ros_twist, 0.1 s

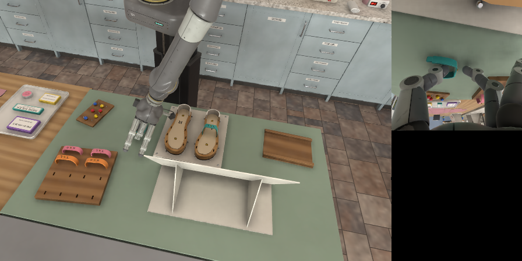R 398 137 26, 25 -32 -92, 88 46 8, 28, tips 0 -29 175, 30 122 160, 0 23 178, -30 125 157. Base. Camera 919 664 847, -59 -30 -75, -51 86 6

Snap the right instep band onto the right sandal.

twist: {linear: {x: 0.000, y: 0.000, z: 0.000}, angular: {x: 0.00, y: 0.00, z: 0.00}}
gripper: {position: 0.035}
thumb: {thumb_x: 0.000, thumb_y: 0.010, thumb_z: 0.006}
index: {index_x: 0.000, index_y: 0.000, index_z: 0.000}
middle: {middle_x: 0.000, middle_y: 0.000, middle_z: 0.000}
ring: {ring_x: 0.000, ring_y: 0.000, ring_z: 0.000}
cmd_vel: {linear: {x: 0.000, y: 0.000}, angular: {z: 0.00}}
